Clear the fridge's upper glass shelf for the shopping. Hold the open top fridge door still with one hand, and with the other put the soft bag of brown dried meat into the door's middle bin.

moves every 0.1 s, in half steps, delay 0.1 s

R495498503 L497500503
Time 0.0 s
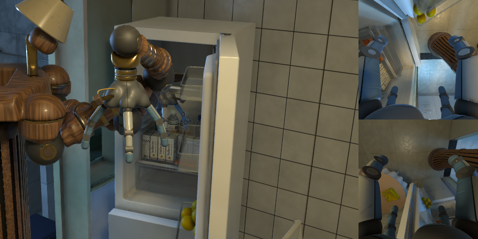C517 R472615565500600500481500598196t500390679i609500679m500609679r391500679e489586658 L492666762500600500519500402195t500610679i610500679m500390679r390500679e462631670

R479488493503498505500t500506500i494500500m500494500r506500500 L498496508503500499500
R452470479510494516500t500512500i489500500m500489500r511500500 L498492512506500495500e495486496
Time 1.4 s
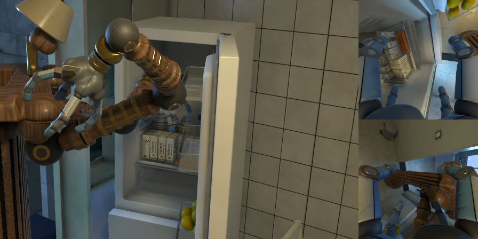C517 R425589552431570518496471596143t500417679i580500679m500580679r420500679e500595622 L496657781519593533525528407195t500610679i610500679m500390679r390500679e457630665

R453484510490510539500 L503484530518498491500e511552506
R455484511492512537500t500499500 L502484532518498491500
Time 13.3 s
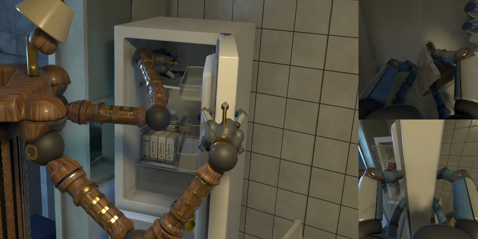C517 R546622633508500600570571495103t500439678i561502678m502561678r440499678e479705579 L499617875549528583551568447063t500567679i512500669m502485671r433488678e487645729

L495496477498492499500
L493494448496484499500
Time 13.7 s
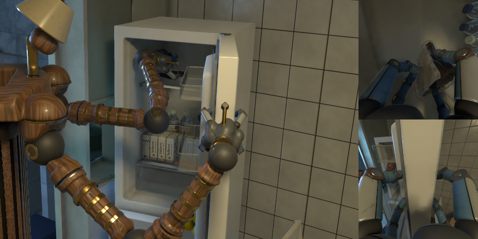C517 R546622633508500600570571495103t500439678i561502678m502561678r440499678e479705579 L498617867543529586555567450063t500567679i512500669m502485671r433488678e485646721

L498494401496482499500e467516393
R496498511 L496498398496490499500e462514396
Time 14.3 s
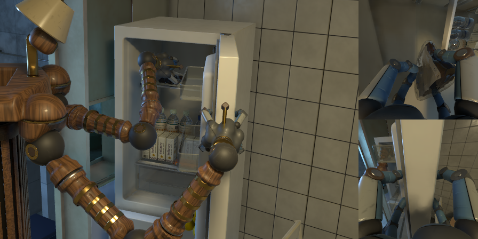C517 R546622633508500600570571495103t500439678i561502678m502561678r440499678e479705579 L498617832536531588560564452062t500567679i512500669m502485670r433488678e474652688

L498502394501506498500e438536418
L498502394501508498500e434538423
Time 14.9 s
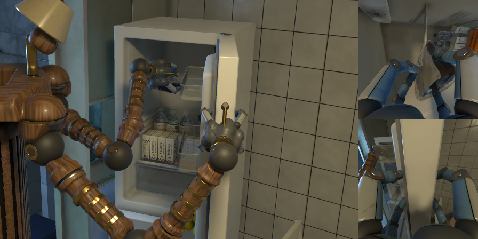C517 R546622633508500600570571495103t500439678i561502678m502561678r440499678e479705580 L499618796545530584556564447062t500567679i512500669m502485670r433488678e453663663

Rt501518496i463493489m489465490 L497502396500506500500e425540451
L499502397501506498500e427540460
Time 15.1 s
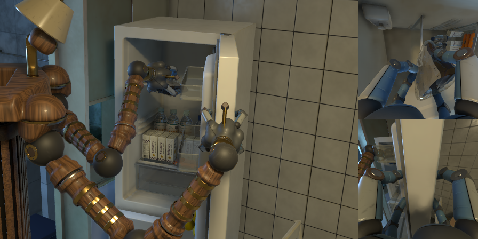C517 R546622633508500600570571495103t500439678i561502678m502562678r440499678e480705580 L499618781547530583554564446062t500567679i512500669m502485670r433488678e441670654

L499502397501508498500e427540465
L499502397500510500500e430536470
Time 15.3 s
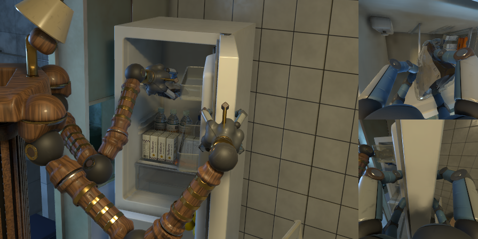C517 R546622633508500600570571495103t500439678i561502678m502561678r440499678e480705580 L500619772549529582554564445062t500567679i512500669m502485670r433488678e436672652

Rt501518496 L499504397497514501500e433530473
Rt501518496 L500508399497518501500e433526475
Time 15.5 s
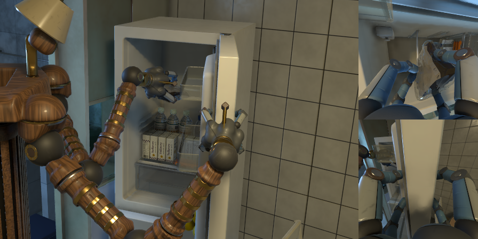C517 R546622633508500600570571495104t500439678i561502678m502562678r440499678e480705580 L500619760553529580551564443062t500567679i512500669m502485670r433488678e428676648

Rt501518496m489465490 L504512401499524504500e431518474
Rt501518496 L507516404498530506500e433510475
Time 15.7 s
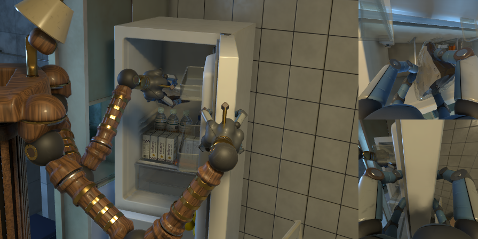C517 R546622633508500600570571495103t500439678i561502678m502561678r440499678e480705580 L501620749559530575547564439062t500567679i512500669m502485670r433488678e421679645

Rt501518496 L509518411496534507500e438502476
Rt501518496m488465490 L509518419496536507500e444496478
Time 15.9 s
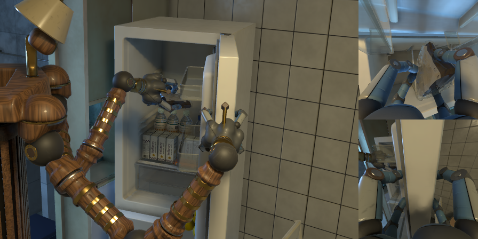C517 R546622633508500600570571495103t500439678i561502678m502561678r440499678e480705580 L502623737566532568537565433062t500567679i512500669m502485670r433488678e413681643

Rt501518496 L509520423496538507500
Rt501518496 L511520426496538507500e475506494
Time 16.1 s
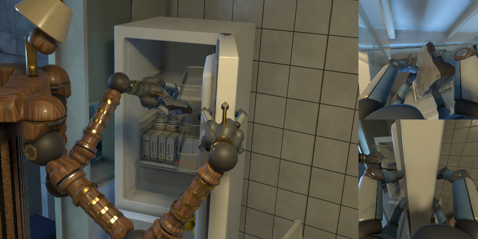C517 R546622633508500600570571495104t500439678i561502678m502562678r440499678e480705580 L505626725576535555523565427062t500567679i512500669m502485670r433488678e404681639

Rt501518496 L515520431495534509500e498514506
Rt501518496 L521522440496532511500e503502503
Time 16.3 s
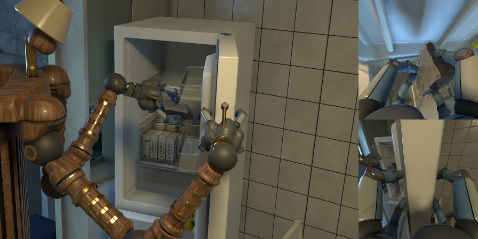C517 R546622633508500600570571495104t500439678i561502678m502562678r440499678e480705580 L506628718580537547514564425062t500567679i512500669m502485670r433488678e403681640

Rt501518496 L530522453496526513500
Rt501518496 L532520464496522513500
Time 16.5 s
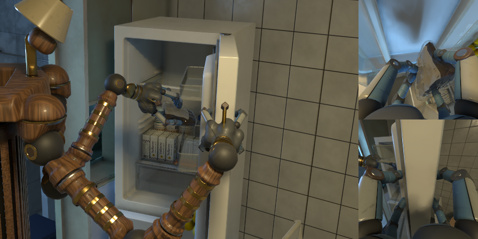C517 R546622633508500600570571495104t500439678i561502678m502562678r440499678e480705580 L510631710583542536501564423062t500567679i512500669m502485670r433488678e403681640

Rt501518496 L536520472498518514500e527480500
Rt501518496 L540518479498516514500e550496514
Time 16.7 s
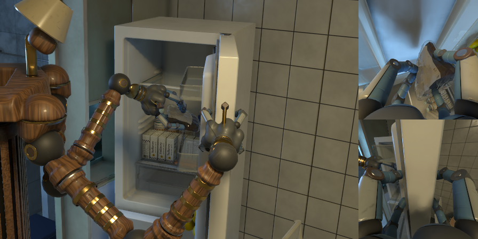C517 R546622633508500600570571495104t500439678i561502678m502562678r440499678e480705580 L513633707583546531494563423062t500567679i512500669m502485670r433488678e404680639

Rt501518496 L543520484500514515500e553492517
Rt501518496 L544520487499514516500e552492516
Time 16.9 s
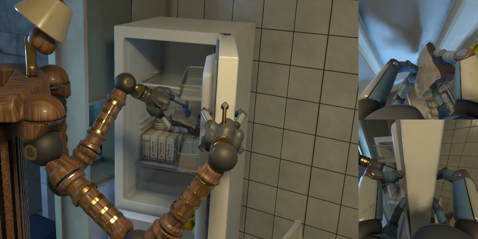C517 R546622633508500600570571495104t500439678i561502678m502562678r440499678e480705580 L519636704582550526486562423062t500567679i512500669m502485670r433488678e409679641

Rt501518496 L540518485498514514500e548486515
R494498511t501518496 L533514489498512512500e534482506
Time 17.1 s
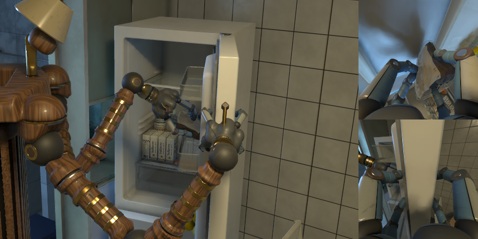C517 R546622633508500600570571495104t500439678i561502678m502562678r440499678e480705580 L524639701580556522479561424062t500567679i512500669m502485670r433488678e414678642

Rt501518496 L516506495
Rt501518496 L501498503499502502500
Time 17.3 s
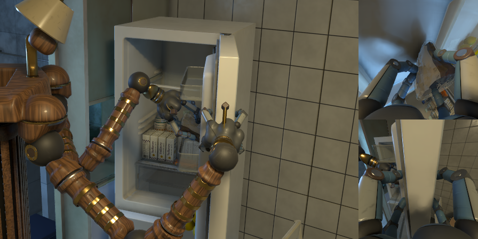C517 R546622633508500600570571495104t500439678i561502678m502562678r440499678e480705580 L528641699578559519473560425062t500567679i512500669m502485670r434488678e418676643

Rt501518496
Rt501518496
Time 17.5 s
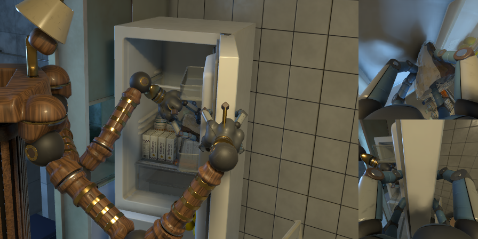C517 R546622633508500600570571495104t500439678i561502678m502562678r440499678e480705580 L528641700578559519473560425062t500567679i512500669m502485670r434488678e418676643

Rt501518496
Rt501518496
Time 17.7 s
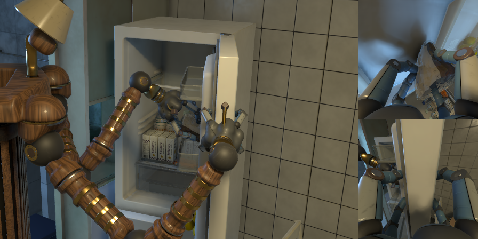C517 R546622633508500600570571495104t500439678i561502678m502562678r440499678e480705580 L528641700578559519473560425062t500567679i512500669m502485670r434488678e418676643

Rt501518496
Rt501518496 L496494505
Rt501518496m488465489
Rt501518496
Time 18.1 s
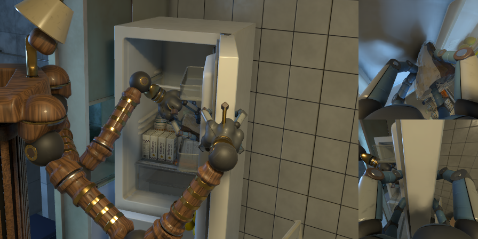C517 R546622633508500600570571495104t500439678i561502678m502562678r440499678e480705580 L528641700578559519473560425062t500567679i512500669m502485670r434488678e418676643

Rt501518496
Rt501518496
Rt501518496 L499502504499500504500
Rt501518496 L508508502501500511500
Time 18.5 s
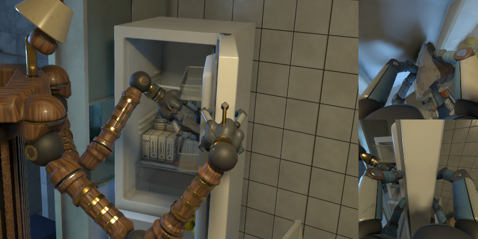C517 R546622633508500600570571495104t500439678i561502678m502562678r440499678e480705580 L528641700578559519473560425062t500567679i512500669m502485670r434488678e419676643

Rt501518496 L514512502502500513500
Rt501518496i464492489 L514512502500500513500
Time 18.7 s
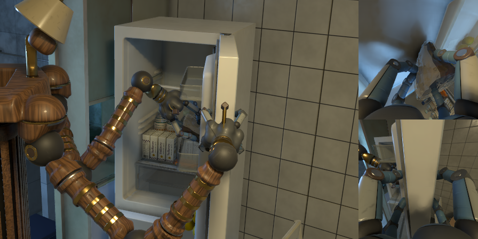C517 R546622633508500600570571495104t500439678i561502678m502562678r440499678e480705580 L529642700576562519471559425062t500567679i512500669m502485670r434488678e420674643

Rt501518496 L511510506500500513500
Rt501518496 L511510504500502513500
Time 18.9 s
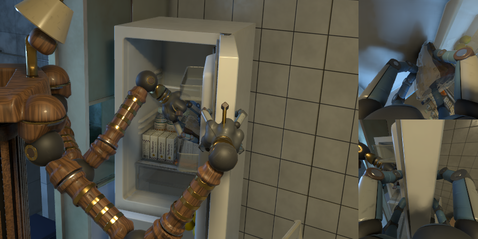C517 R546622633508500600570571495104t500439678i561502678m502562678r440499678e480705580 L531644699573566519468558425062t500567679i512500669m502485670r433488678e422673644

Rt501518496m487465489 L508508502500502508500
Rt501518496 L503502505499500504500
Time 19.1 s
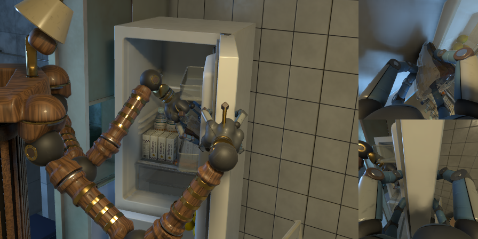C517 R546622633508500600570571495104t500439678i561502678m502562678r440499678e480705580 L532645699569569519465556425062t500567679i512500669m502485670r433488678e424671644

Rt501518496
Rt501518496
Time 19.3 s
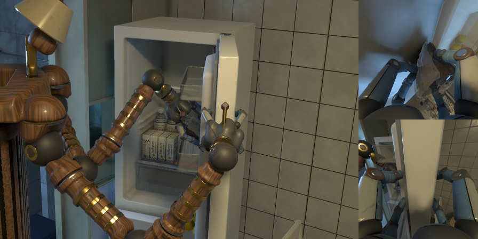C517 R546622633508500600570571495104t500439678i561502678m502562678r440499678e480705580 L533646699568571519463555425062t500567679i512500669m502485670r433488678e425670644

Rt501518496
Rt501518496 Lt500516500r490507501
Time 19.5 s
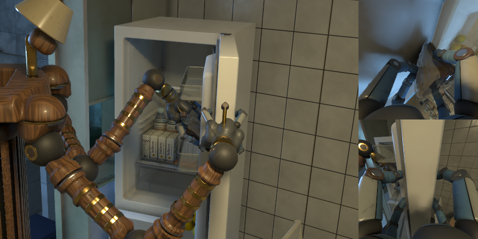C517 R546622633508500600570571495104t500439678i561502678m502562678r440499678e480705580 L533646699568571519463555425062t500567679i512500669m502485670r433488678e425670644

Rt501518496
Rt501518496 Lt500512500r489507501
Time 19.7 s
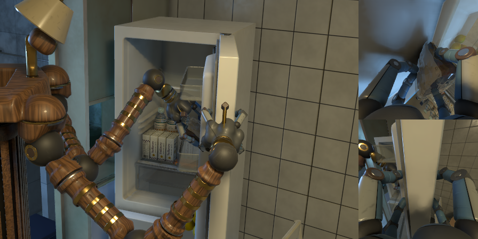C517 R546622633508500600570571495104t500439678i561502678m502562678r440499678e480705580 L533646699568571519463555425074t500580679i511500669m500487669r424488679e425670644

Rt501518496 Lt500505501r490507500
Rt501518496 Lt500504501r492507500
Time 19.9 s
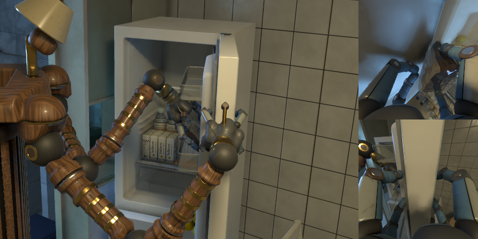C517 R546622633508500600570571495104t500439678i561502678m502562678r440499678e480705580 L533646699568571519464555425081t500588678i511500669m499488669r415492679e425670644

Rt501518496 Lt500504501r494507500
Rt501518496 Lt500504501r495506500
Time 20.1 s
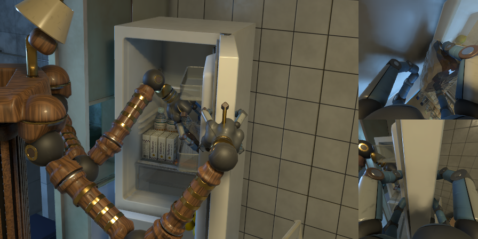C517 R546622633508500600570571495104t500439678i561502678m502562678r440499678e480705580 L533646699568570519464555425086t500593679i511500669m499488669r410495679e425670644

Rt501518496 Lt500504500r495504500
Rt501518496 Lt500505500r495504500
